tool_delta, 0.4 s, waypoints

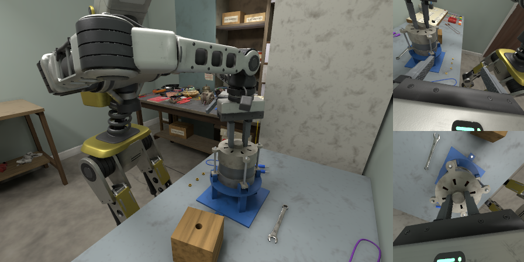R 110 238 477, 1 100 0, -99 1 -14, 29. L 92 228 717, -56 35 -75, -80 1 60, 110. Base. Camera 426, -1 39 92, 100 2 0

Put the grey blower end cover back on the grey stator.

R500501508499499500471 L500499500500500500500 B500500500
